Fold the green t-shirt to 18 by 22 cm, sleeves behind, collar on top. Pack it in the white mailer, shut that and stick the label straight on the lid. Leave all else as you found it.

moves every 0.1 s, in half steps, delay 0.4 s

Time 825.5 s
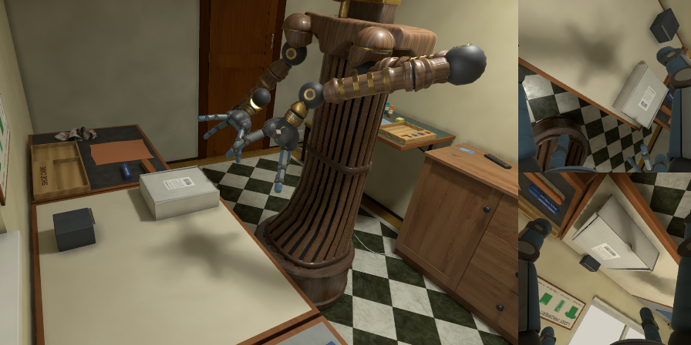C527 R469651597440566454556494418195t500389679i644500660m500610678r354500657e485658714 L509629505448585493423450459195t500610679i646500658m500390679r354500658e643534497

R493460507501498494500
R495468507
R497478506500500498500
R499488504
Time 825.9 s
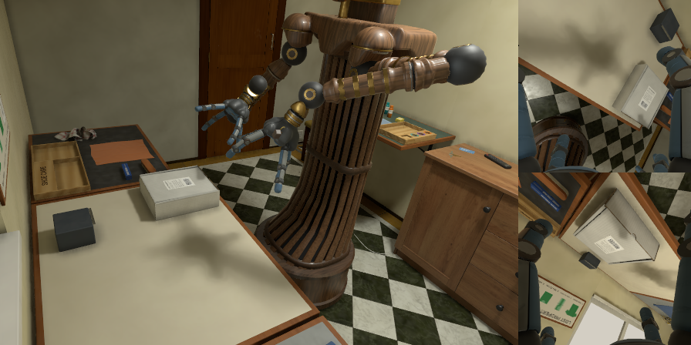C527 R467640599445569453558491419195t500390679i644500660m500610678r354500657e480655710 L509629505448585493423450459195t500610679i646500658m500390679r354500658e643534497

hold
hold
hold
hold
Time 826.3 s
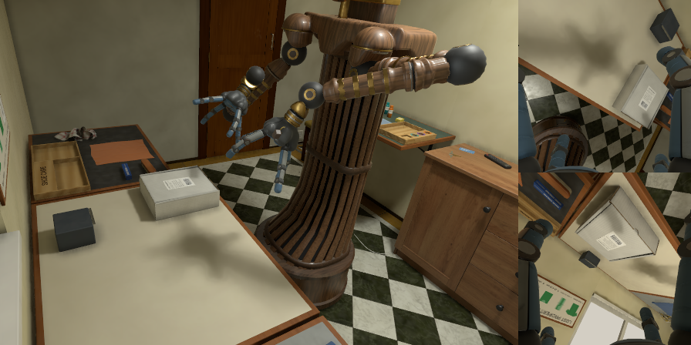C527 R466634600448571453558490419195t500390679i644500660m500610678r354500657e477652707 L509629505448585493423450459195t500610679i646500658m500390679r354500658e643534497

hold
hold
hold
hold
